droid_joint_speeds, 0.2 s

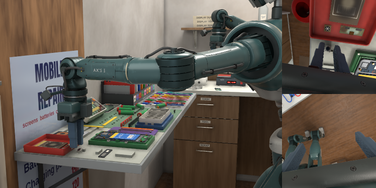R joints 101 78 -76 119 -75 110 -136, 346 -348 1101, 1 0 -100, 0 -100 0, 110. L joints 72 73 -72 77 84 -89 13, 455 529 931, 0 1 -100, 18 -98 -1, 21. Torso joints 401. Base. Camera -188 1239 1230, 51 -84 -17, -86 -52 -1

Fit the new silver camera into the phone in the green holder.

[0.00, 0.00, 0.00, 0.00, 0.00, 0.00, 0.00, 0.00, -0.10, 0.00, -0.03, 0.00, 0.00, 0.13, -0.04, 0.81, 0.000, 0.000, 0.000, 0.00]
